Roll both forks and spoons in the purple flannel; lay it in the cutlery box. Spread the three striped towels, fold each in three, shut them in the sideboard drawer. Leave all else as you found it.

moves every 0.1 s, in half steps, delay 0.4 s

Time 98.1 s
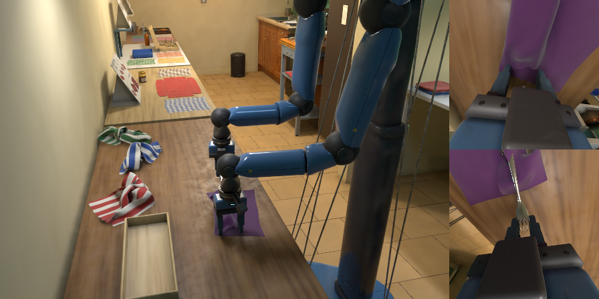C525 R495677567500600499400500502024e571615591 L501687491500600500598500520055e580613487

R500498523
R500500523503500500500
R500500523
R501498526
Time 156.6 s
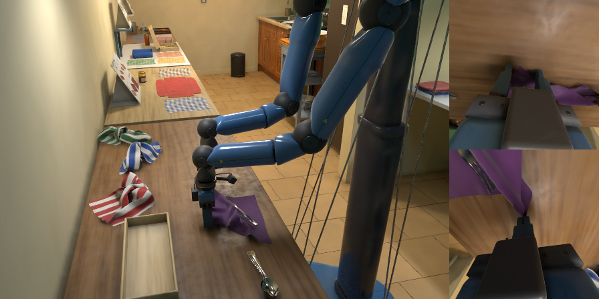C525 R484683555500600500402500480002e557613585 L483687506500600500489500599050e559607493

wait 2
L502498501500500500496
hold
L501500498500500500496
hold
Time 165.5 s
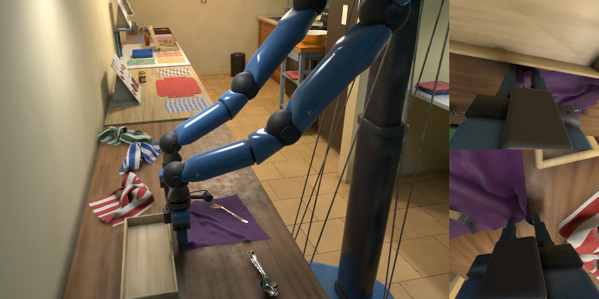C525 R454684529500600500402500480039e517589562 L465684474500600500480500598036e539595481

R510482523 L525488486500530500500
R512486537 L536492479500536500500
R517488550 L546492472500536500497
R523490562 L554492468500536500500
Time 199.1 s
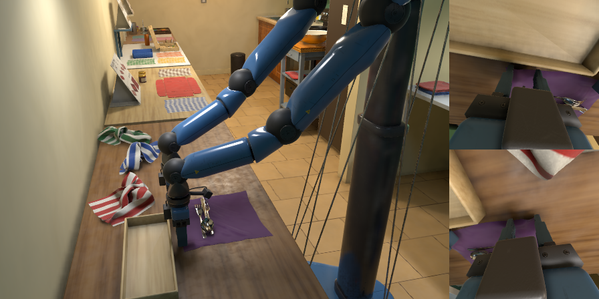C525 R454684527500600500480500598042e514585560 L464684479500600500480500598044e538595483

Re504504501
hold
hold
hold
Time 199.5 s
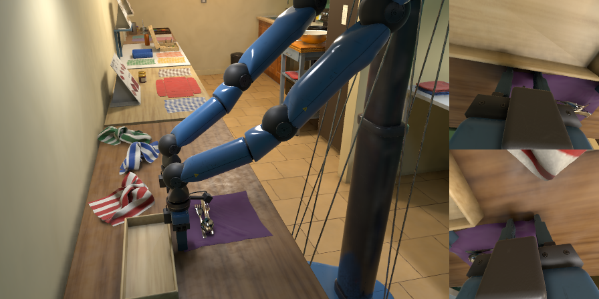C525 R454686527500600500480500598042e510580558 L464687478500600500481500598044e536592482

hold
R500500500500500500496 L502500501500500500496
hold
hold
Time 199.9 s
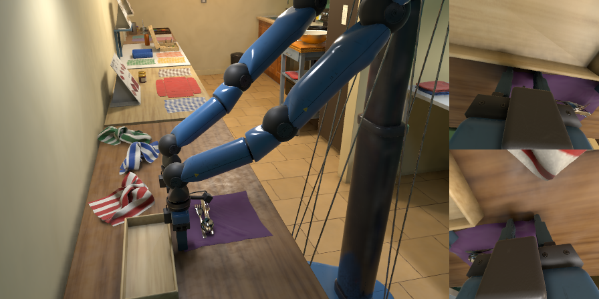C525 R454686527500600500480500598042e511580558 L464687478500600500481500598044e536593482

R501498498 L500500500
L500500500500500500496
R500500500500500500496
L500500500500500500496
R500498500500500500496
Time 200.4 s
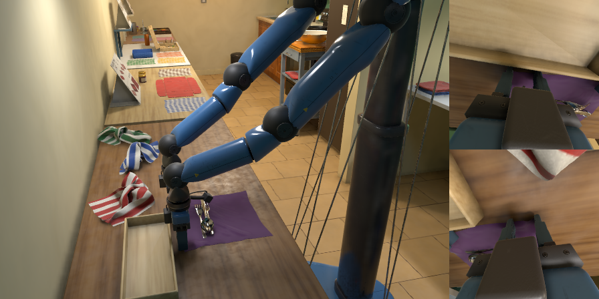C525 R454686527500600500480500598042e510580558 L465687478500600500480500598041e536593483

L500500500500500500496
R500500500500500500496
L500500500500500500496
R500500500500500500496
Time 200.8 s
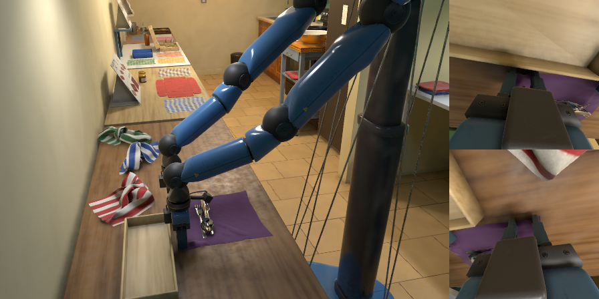C525 R454686527500600500480500598034e510580558 L464687478500600500481500598033e536593483

L500500500500500500496
R500500500500500500496
L500500500500500500496
R500498500500500500496
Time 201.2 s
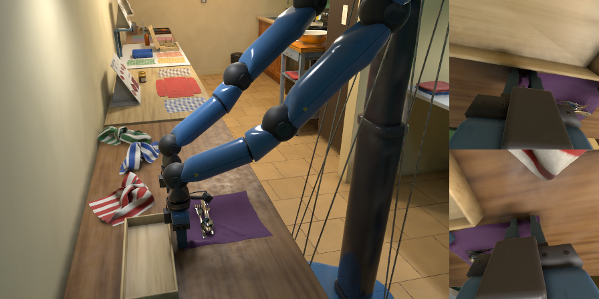C525 R454686527500600500480500598026e510579558 L464687478500600500481500598025e536592483

L500500500500500500496
R500500500500500500496
L500500500500500500497
R500500500500500500497
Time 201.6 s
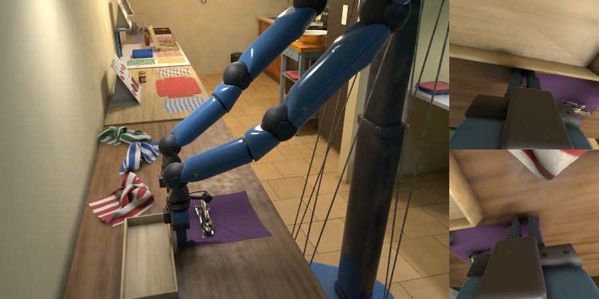C525 R454686527500600500480500598018e510579558 L464687478500600500481500598017e536592483

L500500500500500500497
R500500500500500500497
L500500500500500500497
hold
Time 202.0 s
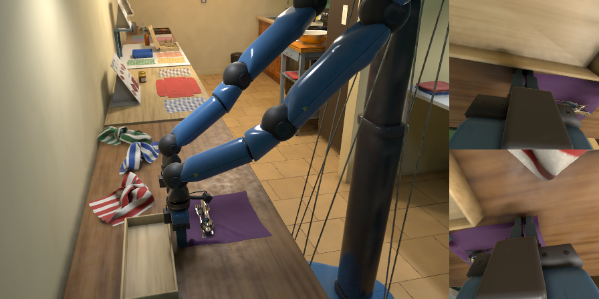C525 R454686527500600500480500598005e510579557 L464687478500600500481500598010e535592482

hold
hold
R501498498
L500500503499500502505
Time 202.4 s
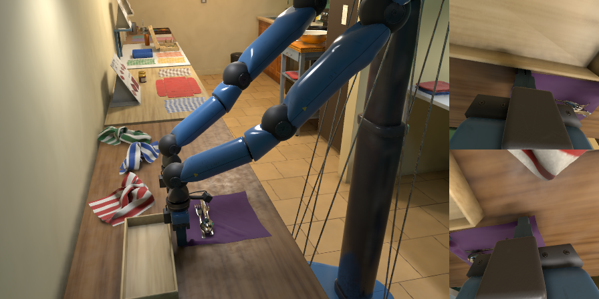C525 R454686527500600500480500598000e510579557 L464687478500600500481500598002e535592482

R502500497
R502500497 L500500503500500500500
R502498497 L499500504
Re510512503 L499500504
R501500498
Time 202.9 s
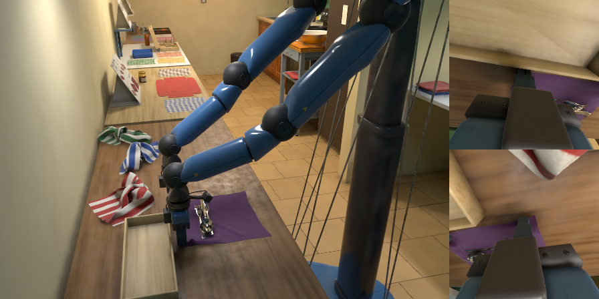C525 R454686527500600500480500598000e510579557 L464687479500600500481500598002e536593483

R501500498 L500500503
Re492486494
hold
hold
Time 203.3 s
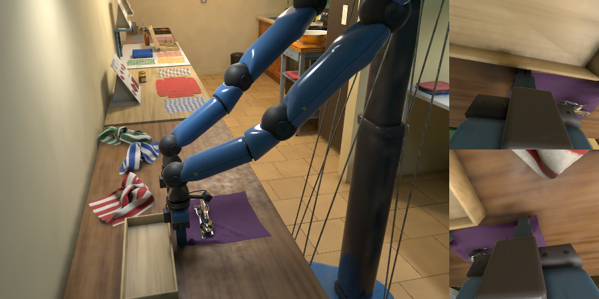C525 R454686526500600500480500598000e511580557 L464687479500600500481500598002e535592483

hold
hold
hold
hold
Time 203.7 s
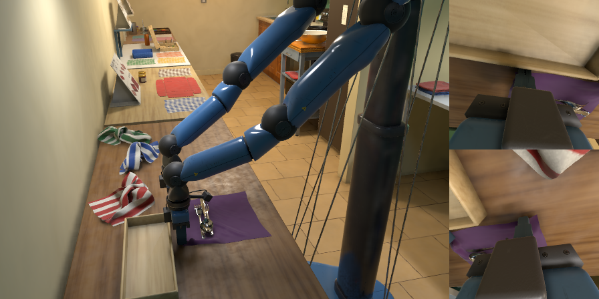C525 R454686526500600500480500598000e510578557 L464687479500600500481500598002e535592483

hold
hold
Re495490496
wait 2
R498500499e509514504
Re517528508
Re520532510
Re518530509
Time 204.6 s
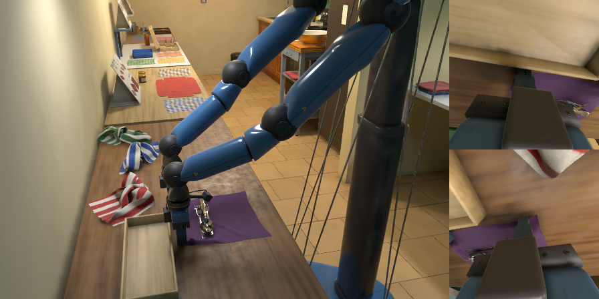C525 R454686526500600500480500598000e509577556 L464687479500600500481500598002e535592483

Re517526508
Re512524507
Re512524507
Re511522506
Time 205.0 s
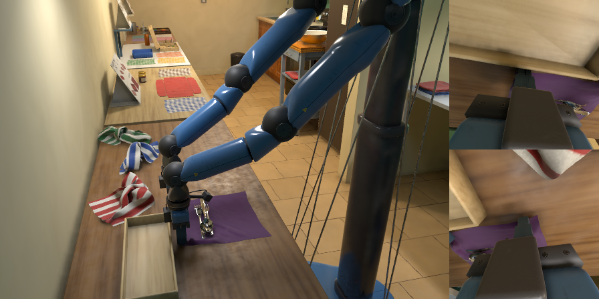C525 R454686526500600500480500598000e513584558 L464687479500600500481500598002e536594483

Re511522506
Re509522504
Re509520504
Re509520504
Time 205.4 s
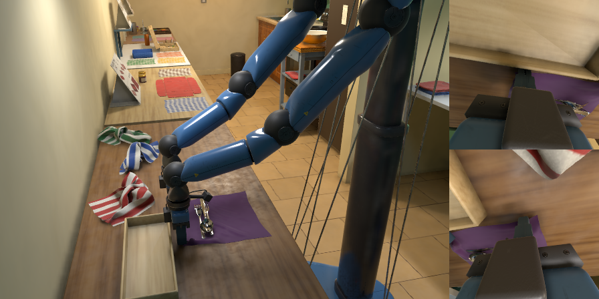C525 R454686526500600500480500598000e516589560 L464687479500600500481500598002e538597483

Re508518503
Re508518503
Re508518503
Re508518503
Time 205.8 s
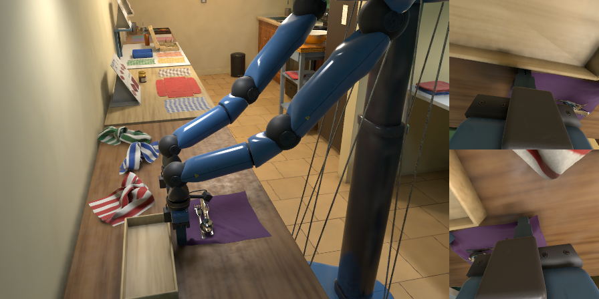C525 R454686526500600500480500598000e518594561 L464687479500600500481500598002e539600483

hold
Re506514502 Le504512501
hold
Re506518502 Le504516501
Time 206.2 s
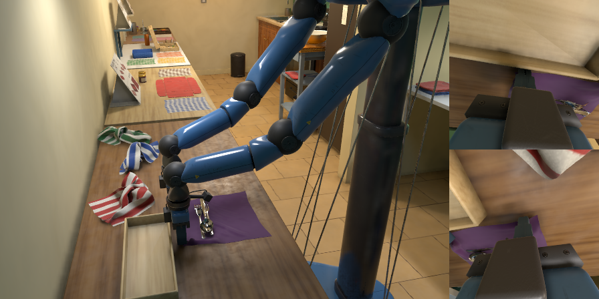C525 R454686526500600500480500598000e519597562 L464687479500600500481500598002e540603483

hold
Re504514501 Le503512500
hold
Re504510501
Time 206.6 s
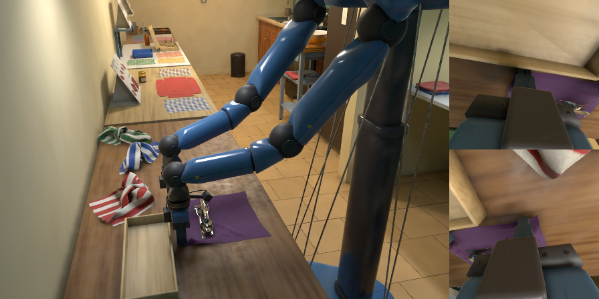C525 R454686526500600500480500598000e520601562 L464687479500600500481500598002e541606483

hold
hold
Re503506500
hold
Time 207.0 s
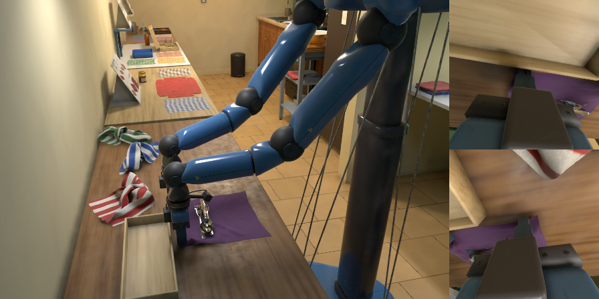C525 R454686526500600500480500598000e521603563 L464687479500600500481500598002e541608483

hold
hold
hold
R500500500500500500540
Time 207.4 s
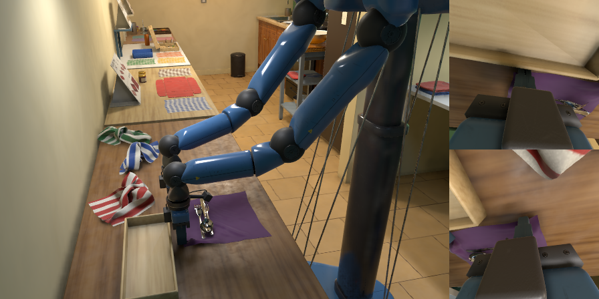C525 R454686526500600500480500598000e521605563 L464687479500600500481500598002e542610483

R500500500500500500540
R500500500500500500540
R500498500500500500540
R500498500500500500530
hold
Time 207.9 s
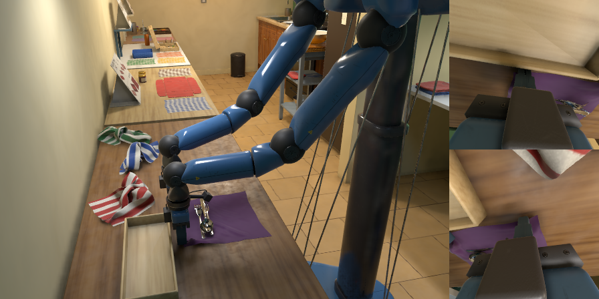C525 R454686526500600500480500598000e521604563 L464687479500600500481500598002e542609483

hold
hold
hold
hold
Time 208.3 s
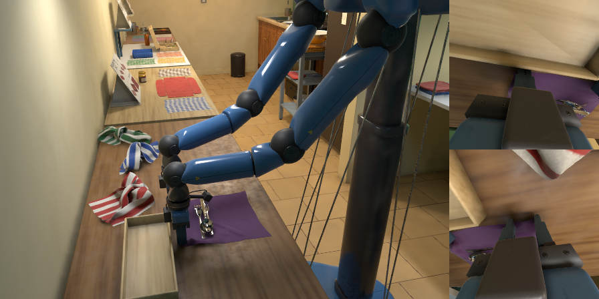C525 R454686526500600500480500598043e521604563 L464687479500600500481500598002e542609483

R500504503
R499506504502502501500
R498508506
R498508506
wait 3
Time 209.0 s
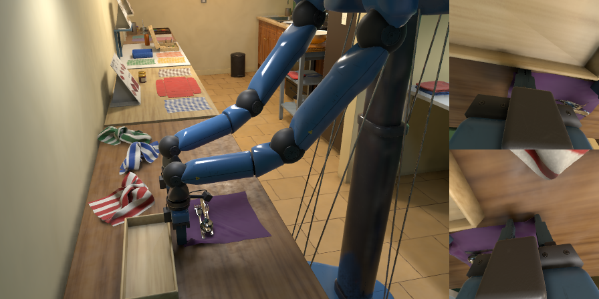C525 R454687526500600500481500598043e521604563 L464687479500600500481500598002e542609483

hold
R500504503500500500496
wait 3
R502504501501500498496
hold
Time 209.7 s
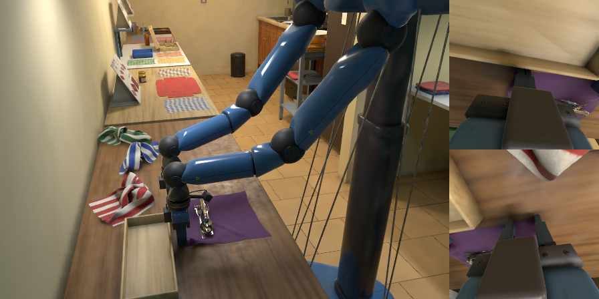C525 R454687527500600500481500598043e521604563 L464687479500600500481500598002e542609483

R502504501500500500496
hold
R503504502500500500496
hold
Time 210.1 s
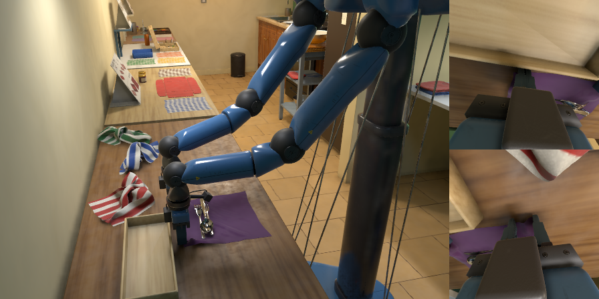C525 R454687527500600500481500598036e520604563 L464687480500600500481500598002e542609483

R502504501502500501496
hold
R502504501501500498496
hold
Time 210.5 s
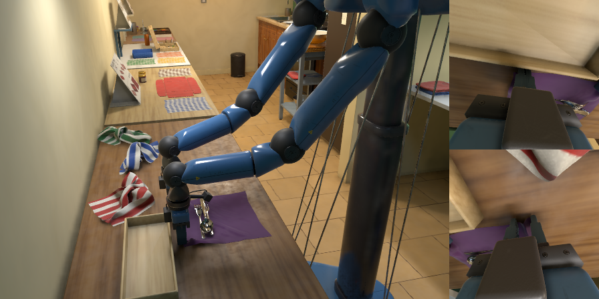C525 R454687527500600500481500598028e521604563 L464687480500600500481500598002e542609483

R500504503500500500496
hold
R502504504500500500496
hold
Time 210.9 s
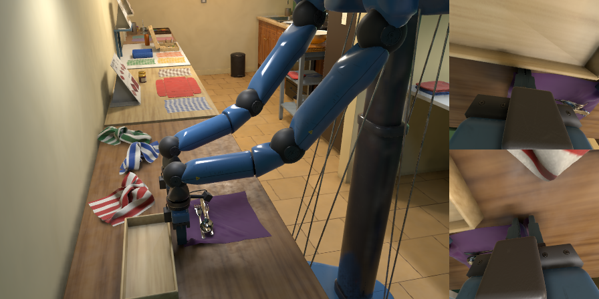C525 R454687527500600500481500598020e520604563 L464687480500600500481500598002e542609483

R500504503501500498496
hold
R502504504502500501497
hold
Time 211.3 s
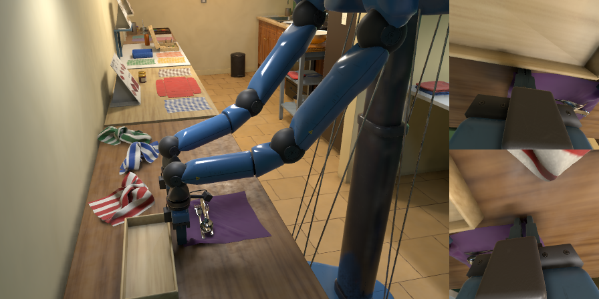C525 R454687527500600500481500598013e521604563 L464687480500600500481500598002e542609483

R501504506502500501497
hold
R501504506
R501504506501502498500
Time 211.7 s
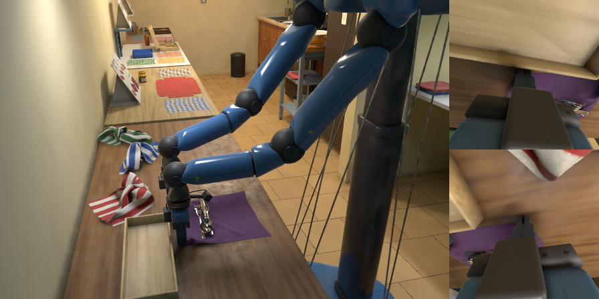C525 R454687526500600500481500598003e520604563 L464687480500600501481499598002e542609483

hold
R501504506503500500505
hold
hold
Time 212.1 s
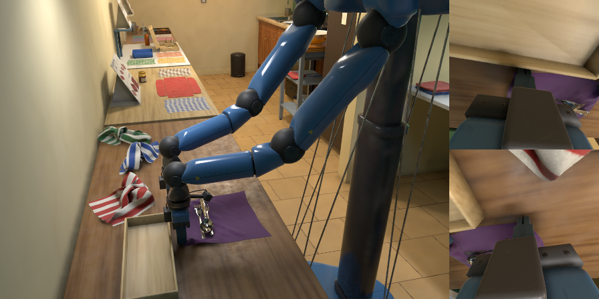C525 R454687526499600500480500598002e521604563 L464687480500600501481499598002e542609483

hold
hold
R501500506500500503500 L500498497499500502500
R500496503501500506500 L500494500496500505500
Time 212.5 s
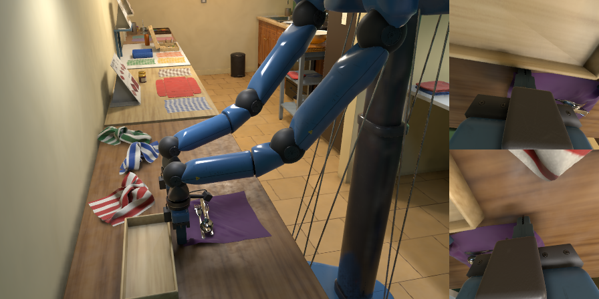C525 R454687526500600500481500598002e520604563 L464687480500600501481499598002e542609484

R502488501499500512500 L502490501494500511500
R504482501498500516500 L502484504495498516500
R507478500497500520500 L505478504496498519500
R510474500496500522500 L509476502496500522500
R513474502495502524500 L510476503495500524500
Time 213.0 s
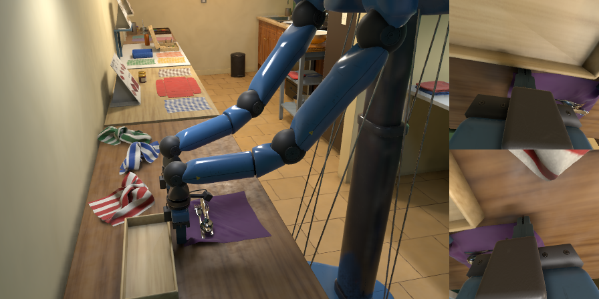C525 R453686526497600499481500598002e524607565 L464686480497600500481500598002e545612484

R512476504495502524500 L513476502495500524500
R515478504496500522500 L513478502495500524500
R518478503496500522500 L515478504495500524500
R521480506496500525500 L518480503495500524500
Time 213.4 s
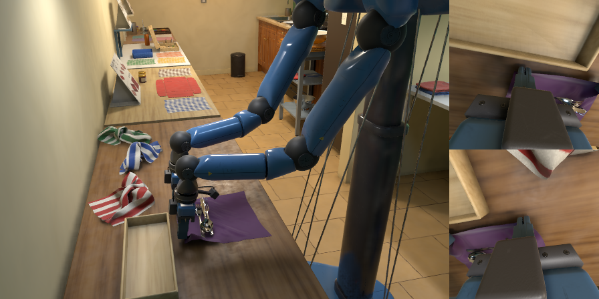C525 R455682526483599497481500598002e533614568 L465682481484599497480500598002e554617485

R522484504495500524500 L520482503496500522500
R524486505495500524500 L522484504496500522500
R524488505496500522500 L522488504495500524500
R525490506496500522500 L524490505493500522500
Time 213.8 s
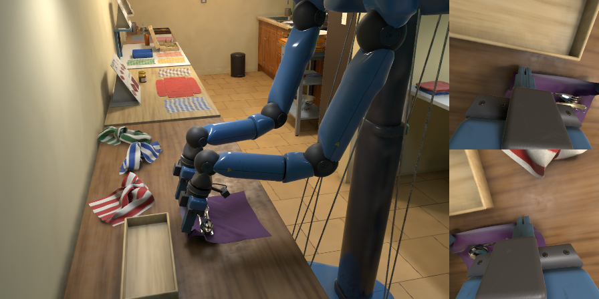C525 R458677527466594494481500598002e545620574 L468677482466594493480500598002e568622486

R525492506495500524500 L524492505494500521500
R526496505496500522500 L524494505496500522500
R528498506496500522500 L525496506496500522500
R526502505494500521500 L525500504496500522500
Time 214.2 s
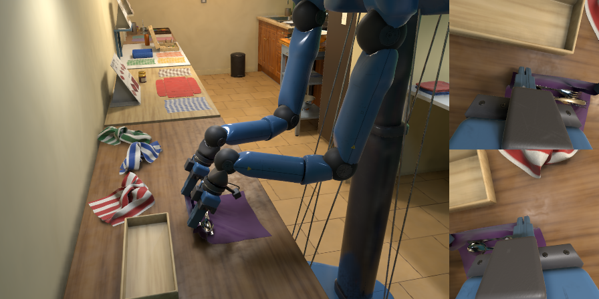C525 R463673528450586491481500598002e557624580 L472673482450586490480499598002e582626486

R526506505496500519500 L522504504494500521500
R526508505496500519500 L522506504496500519500
R524510505496498519500 L521508506497500518500
R519512504498500516500 L518510503497500518500
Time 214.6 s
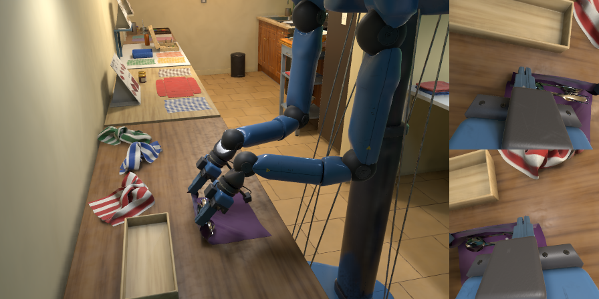C525 R469672529436576488481500598002e568626588 L478672484436576487480500598002e595627486

R516514505498500513500 L516510502496500515500
R510510503497500510500 L512508501498500509500
R507508500 L506506502499500504500
hold
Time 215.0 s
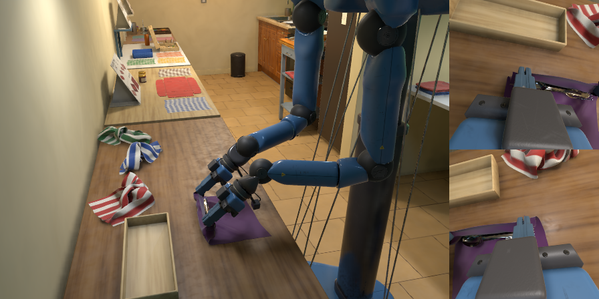C525 R475674530425565485481500598002e576627594 L483673485426565485480500598002e605626485

R502500501500500500500
hold
R500500500
hold
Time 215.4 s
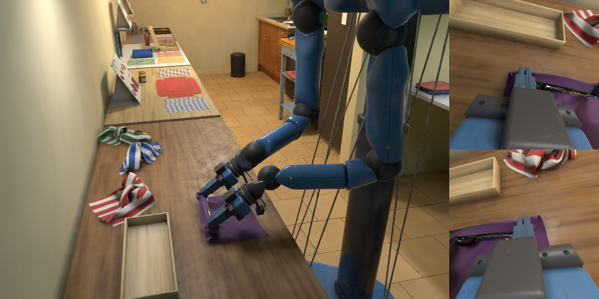C525 R478676531421559485481500598002e578626597 L485675485421559484481500598002e610625484

R502500501500500503500 L503498500499500502500
R504498501499500504500 L506498499499500504500
R509500502498500506500 L512500501500500507500
R513500502498500509500 L515500504498500509500
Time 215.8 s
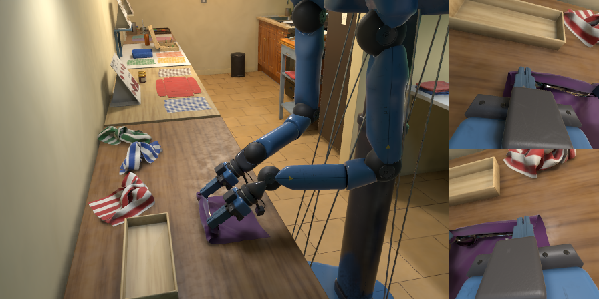C525 R478676531421559485481500598002e578626597 L485675485421559484481500598002e610625484

R515502504498500509500 L515500504497500508500
R515502504498500506500 L515500504498500506500
R513504502499500504500 L515504504499500504500
R513506502499500504500 L513506502499500504500
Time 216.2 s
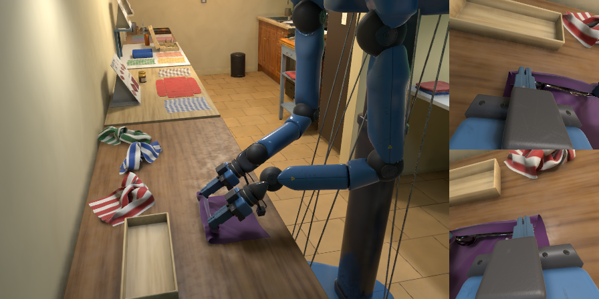C525 R479676531419556484481500598002e579626598 L486675485419556484481500598002e612625484

R509506502499500504500 L510504500499500504500
R506504502 L507504500
L504502501
hold
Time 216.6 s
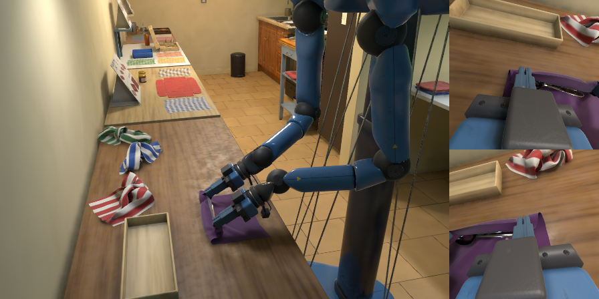C525 R482677532416551484481500598002e581626601 L490675486416552483481500598002e616624483

hold
hold
hold
hold
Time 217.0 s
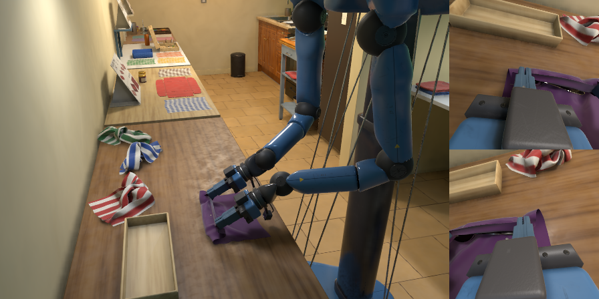C525 R483678532415550483481500598002e581626602 L491676486415550483481500598002e617624482

hold
R500500500
hold
hold
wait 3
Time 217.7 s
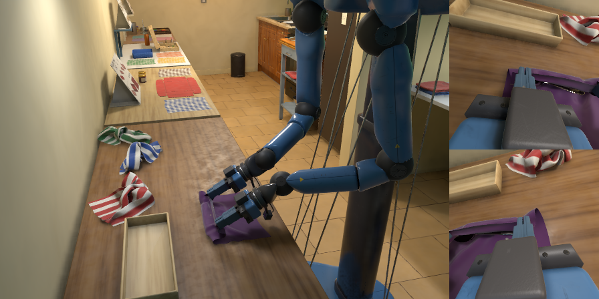C525 R483678532415550483481500598002e581626602 L491676486415550483481500598002e617624482

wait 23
R500500500500500500528 L500500500500500500528
hold
hold
hold
hold
hold
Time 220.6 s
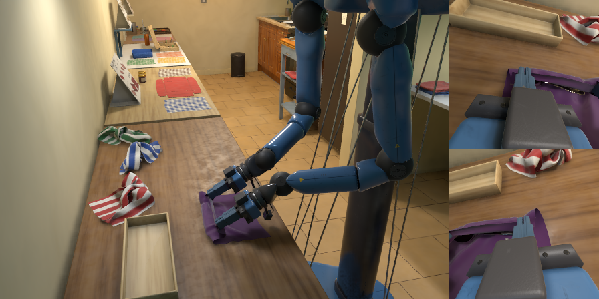C525 R483678532415550483481500598002e581626602 L491676486415550483481500598002e617624482

hold
hold
hold
hold
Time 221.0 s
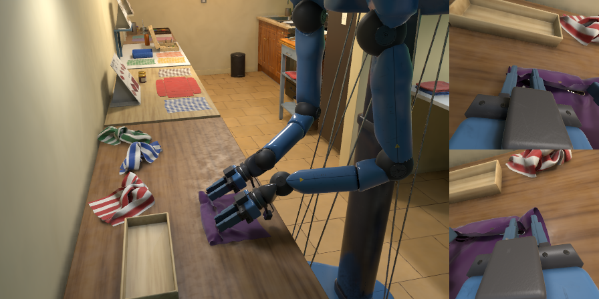C525 R483678532415550483481500598030e581626602 L491676486415550483481500598030e617624482

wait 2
R506500502 L506500502
R515500504501500498500 L515500504501500498500
R526498505502500494500 L526500505501500496500
R534496508503500490500 L535500506502500491500
R534492511503500482500 L538496506504500481500
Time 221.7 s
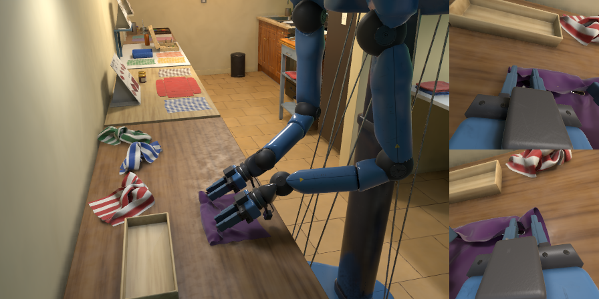C525 R483678532415550483481500598030e581626602 L491676486415550483481500598030e617624482

R533486512505502474500 L536492505506498472500
R532482511506500469500 L535488504506500469500
R527480510507500468500 L534484505506500469500
R529484512507500468500 L535484506506500469500
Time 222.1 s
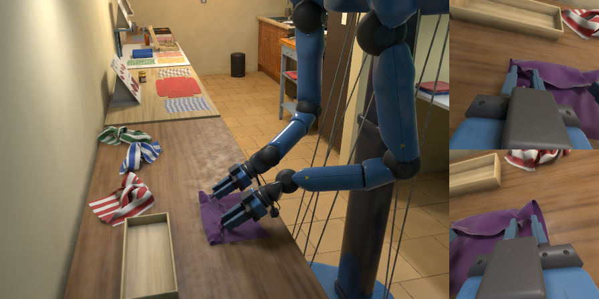C525 R490677533418556484481500598030e583625605 L498676487418556484480500598030e621623481

R533488512506500469500 L538490506507500468500
R536492515507500470500 L539492504507500468500
R539494514508500469500 L539492504507500468500
R539494514507500468500 L541496506506500469500
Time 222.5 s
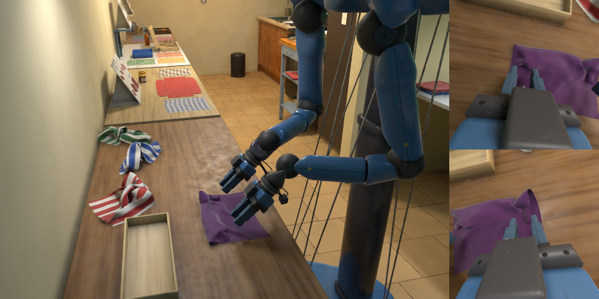C525 R497673536434574487481500598030e584625607 L506673488433573486480500598030e623622481

R539496514506502469500 L544498505506500469500
R539498514506502472500 L541496506506500472500
R535498514505500476500 L535496504505500476500
R526498509503500482500 L524500501503498482500
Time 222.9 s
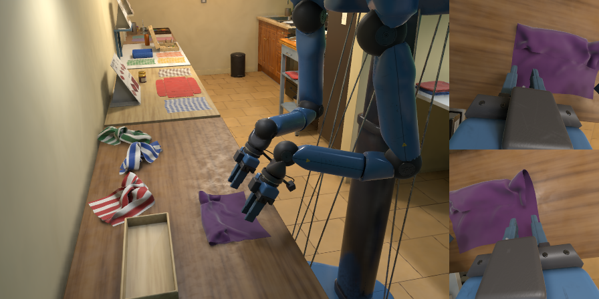C525 R505672539453588491481500598030e585625605 L515672490453588491481500598030e622623482

R514500505503500490500 L514502501501498488500
R506502502502500494500 L506500502
L502500501501500498500
hold
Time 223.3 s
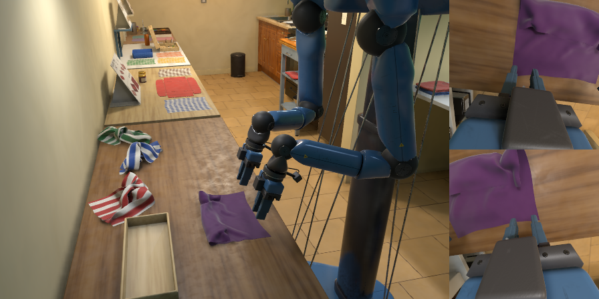C525 R513671542471595494481500598030e584625604 L524671491471596495481500598030e620623483

hold
R500510503501500496512 L504510501501500496512
R499524504503500490500 L508524503501500488500
R501540506504500481500 L511540506504500478500
